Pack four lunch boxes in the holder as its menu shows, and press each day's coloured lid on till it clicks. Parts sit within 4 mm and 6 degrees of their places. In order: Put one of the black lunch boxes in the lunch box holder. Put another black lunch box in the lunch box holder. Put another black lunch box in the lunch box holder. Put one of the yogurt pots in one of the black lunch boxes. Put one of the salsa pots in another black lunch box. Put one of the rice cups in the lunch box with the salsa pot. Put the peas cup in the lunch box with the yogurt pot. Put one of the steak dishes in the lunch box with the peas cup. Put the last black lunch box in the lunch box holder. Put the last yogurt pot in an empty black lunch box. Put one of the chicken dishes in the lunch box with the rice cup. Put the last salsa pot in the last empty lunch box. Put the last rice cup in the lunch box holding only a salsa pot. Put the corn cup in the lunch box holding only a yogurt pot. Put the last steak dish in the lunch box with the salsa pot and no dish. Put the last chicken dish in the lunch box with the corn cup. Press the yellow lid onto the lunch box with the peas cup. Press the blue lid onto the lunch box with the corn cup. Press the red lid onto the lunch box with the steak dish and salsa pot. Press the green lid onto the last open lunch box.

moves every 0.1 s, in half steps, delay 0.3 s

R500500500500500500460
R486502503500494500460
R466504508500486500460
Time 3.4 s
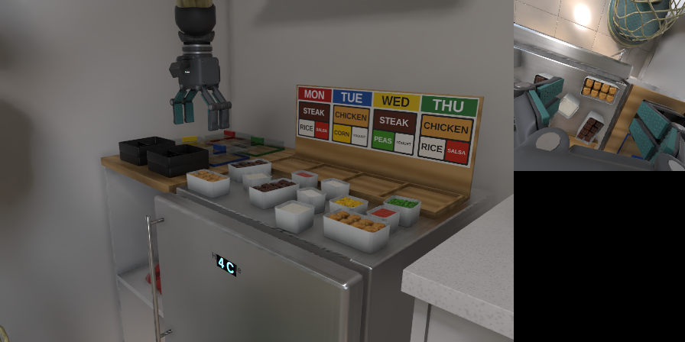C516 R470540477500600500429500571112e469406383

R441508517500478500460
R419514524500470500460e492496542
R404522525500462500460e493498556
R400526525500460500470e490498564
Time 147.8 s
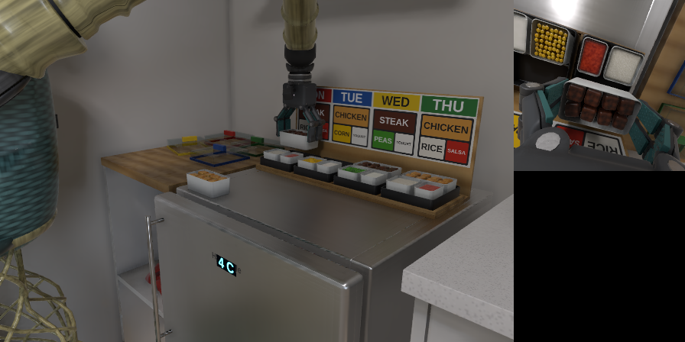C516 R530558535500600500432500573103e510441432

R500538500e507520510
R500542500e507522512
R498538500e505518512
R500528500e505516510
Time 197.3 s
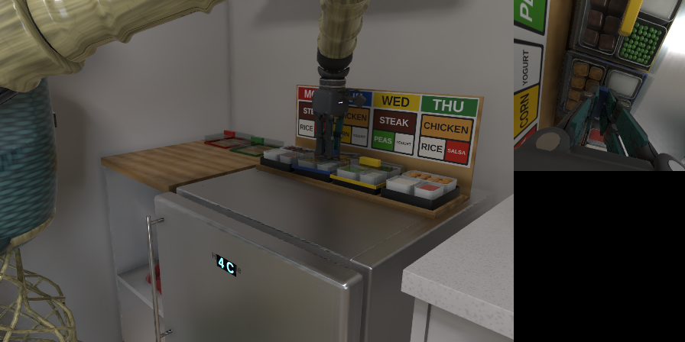C516 R546560508497600504427501432013e526462394

R498490500e500498496
Re500496500
R500498500
hold
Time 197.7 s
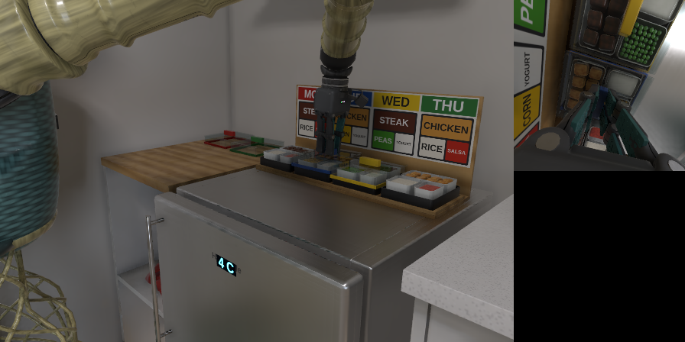C516 R546559507495600506427501432013e526463392

hold
hold
R496500498502500500500
R496500496504500500500
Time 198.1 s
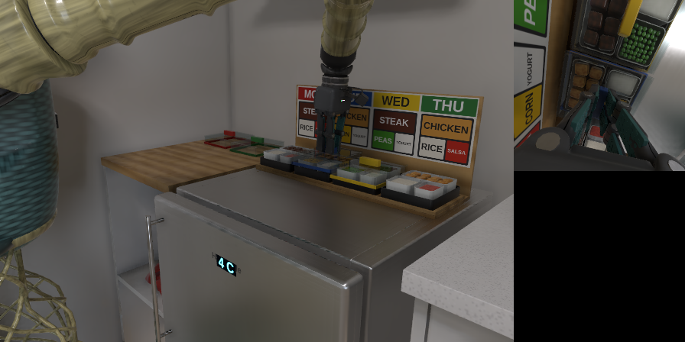C516 R546558507495600507427501432013e526462391

R498502494506500500500
R500504496508500502500
hold
R498502502502500500500
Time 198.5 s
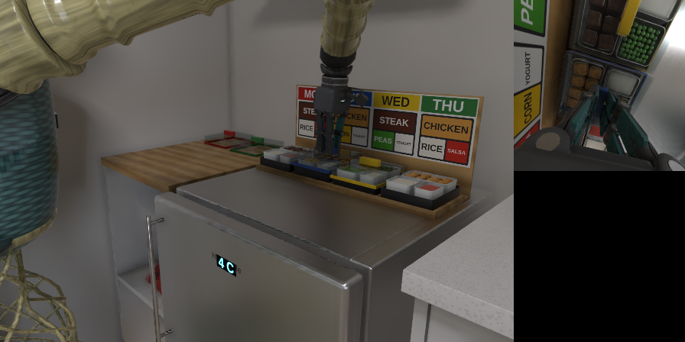C516 R546558507495599509427502432013e526462390

R496500504
hold
R498498506
hold
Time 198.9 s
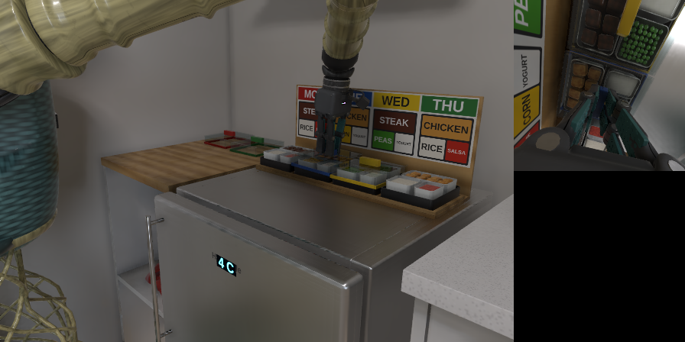C516 R546559506494599512427503432013e526464387

R498500506
hold
hold
hold
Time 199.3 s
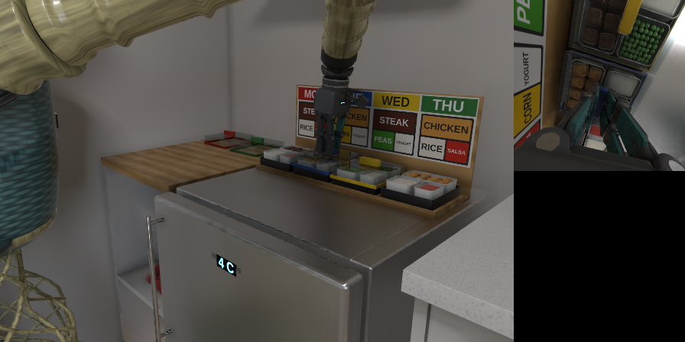C516 R546559507494599511427503432013e526463388

hold
R498500502
R500500502
R500502502500500500500
R498504502498500500500
R498508504494500500500
R498512504492500500500
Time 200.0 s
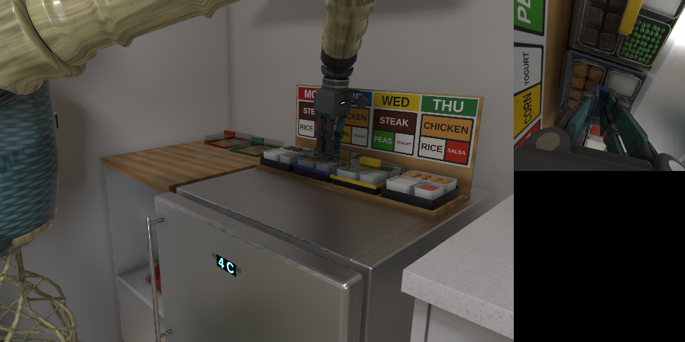C516 R546559507494599511427503432013e526463389

R498520504494500500500e503510516
R498530500e506518506
R498534500
R498534500
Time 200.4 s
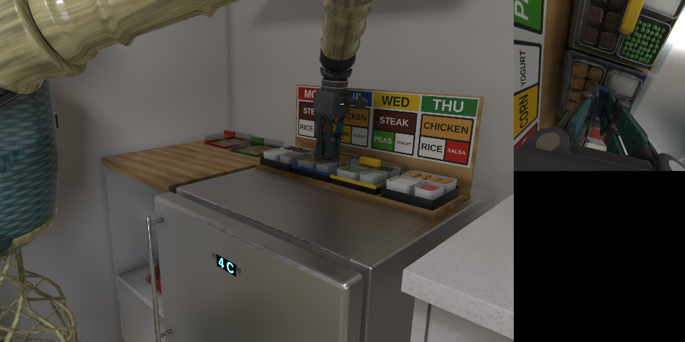C516 R546560508495600506427500432013e526463392

R498536500
hold
hold
R498522500
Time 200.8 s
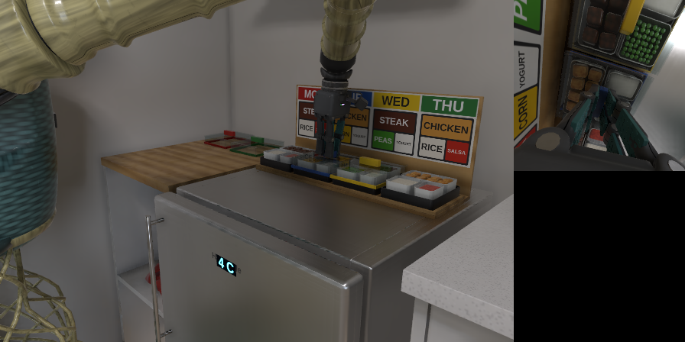C516 R546560507495600507427501432013e526464392

R498508500
R498498502
R498490502
R498488502
R498488502
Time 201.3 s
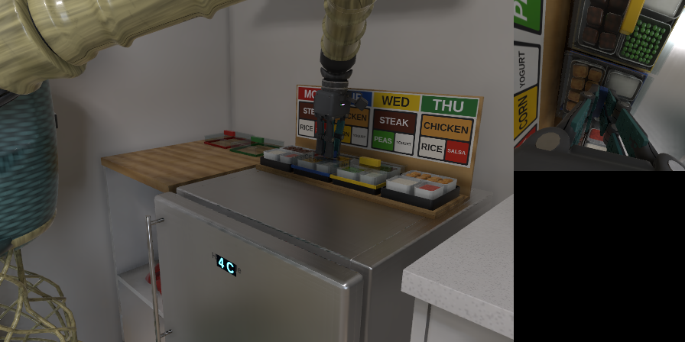C516 R546560507494600507427501432013e526464392

hold
hold
hold
R498500498
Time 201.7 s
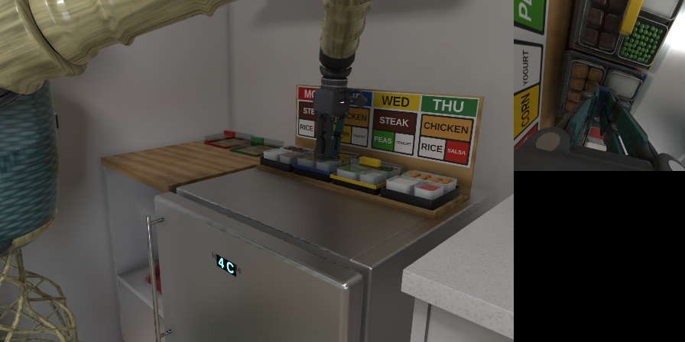C516 R546559508495600506427500432013e526462392

R498504498
R498506498
R500506498
hold
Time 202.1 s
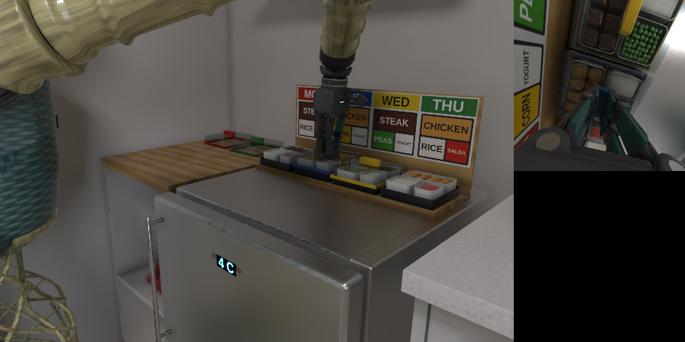C516 R546559507495600506427500432013e526462392

R498502500
hold
hold
R498502500498500498519
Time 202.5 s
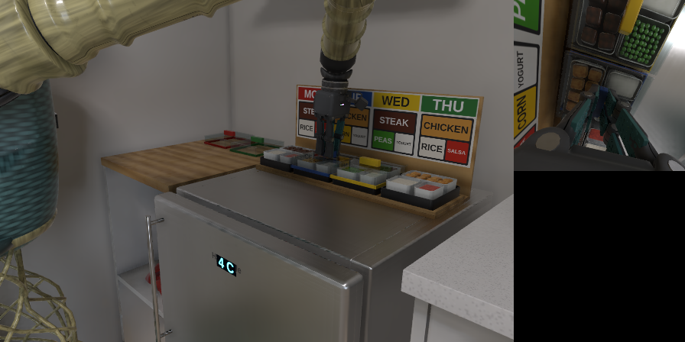C516 R546560507494600507427501432013e526463392

hold
hold
hold
hold
hold
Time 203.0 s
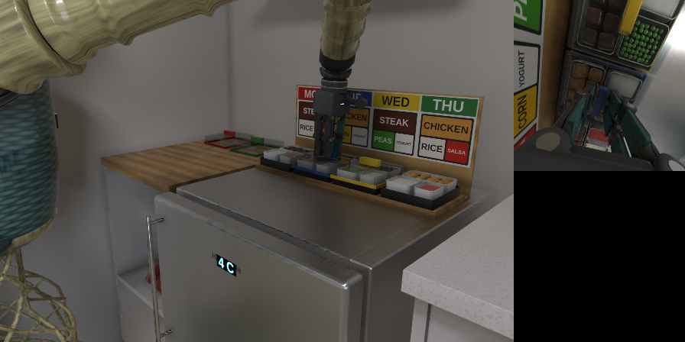C516 R546560507495600506427501432033e526463392

R500480500494500496500e496488508
R498458504488500491500e489470521
R483444525490500491500e486462533
R463448548e485464545
